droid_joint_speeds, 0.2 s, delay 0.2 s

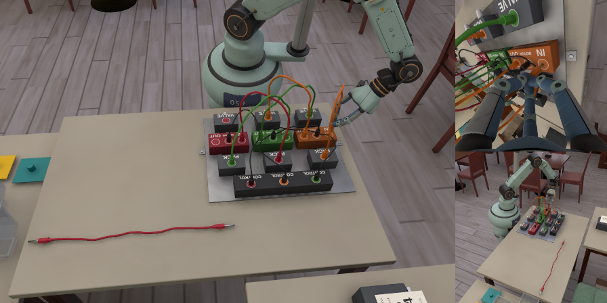R joints -60 39 99 -29 72 27, 266 307 111, 9 -59 -81, 64 65 -41, 0, tips 0 -9 149, 0 2 143, -11 2 148. Torso joints 283. Base. Camera 1067 -35 884, -65 -1 -76, -3 100 1

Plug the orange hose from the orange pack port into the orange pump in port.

[0.10, -0.31, 0.34, 0.09, -0.50, -0.14, 1.00, 0.000, -0.013, 0.005, 0.009, 0.006, 0.004, -0.009, 0.004, 0.006, 0.000, 0.000, 0.000, 0.00]
